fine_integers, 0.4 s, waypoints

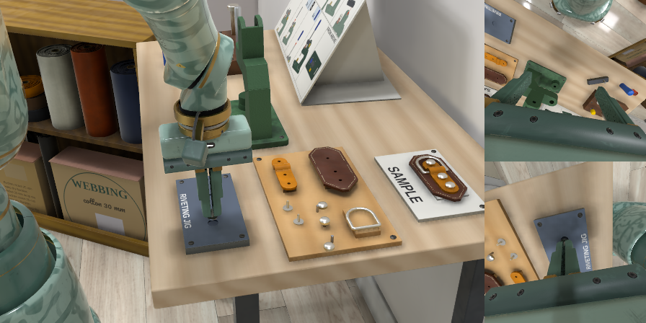R 342 -359 29, 0 0 -100, -97 25 -1, 3. L 409 -51 233, 0 0 -100, 0 100 0, 110. Camera 124 -981 499, 34 78 -52, 91 -42 -4
34193,-35939,2914,-19194,24853,-92,272,40867,-5092,23329,27,-31408,-12,11000

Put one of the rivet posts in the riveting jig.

34176,-35879,2174,-19194,24859,-92,34,40866,-5103,23331,29,-31413,-6,11000
